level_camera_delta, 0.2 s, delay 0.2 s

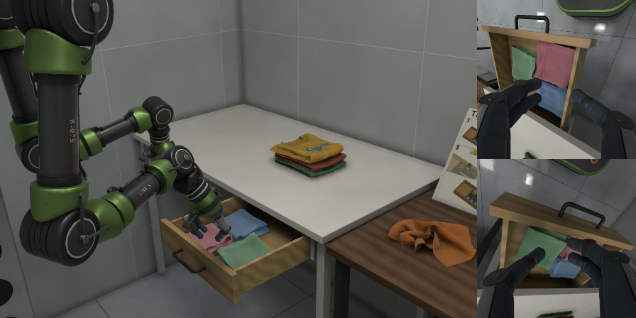R -106 653 1072, 1 94 35, -90 -14 42, 30, tips 0 -24 146, 12 23 147, -12 23 147. L -216 628 1324, 36 87 -33, -54 48 69, 40, tips 0 29 146, 12 -28 147, -12 -28 146. Base. Camera 1479, -2 38 92, 100 5 0

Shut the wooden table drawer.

R469500503494479470500t500500500i500500501m500501501 L500500500500500500499t500500500i500500500m500500501 B500500500
